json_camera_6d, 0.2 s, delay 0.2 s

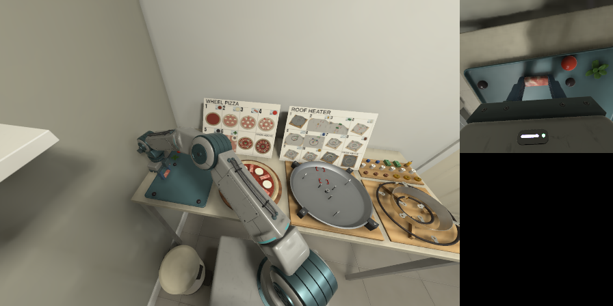R -336 106 805, 1 70 72, 24 -70 67, 47. Base. Head 8 46. Camera 673, 0 -69 -72
{"arm": {"position": [-0.336, 0.106, 0.805], "rotation": [-0.971, -0.162, 0.174, 0.237, -0.699, 0.675], "gripper": 0.047}, "base": [0.000, 0.000, 0.000], "head": [0.133, 0.810]}

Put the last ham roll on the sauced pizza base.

{"arm": {"position": [-0.333, 0.086, 0.782], "rotation": [-0.972, -0.162, 0.173, 0.237, -0.699, 0.674], "gripper": 0.046}, "base": [0.000, 0.000, 0.000], "head": [0.134, 0.809]}
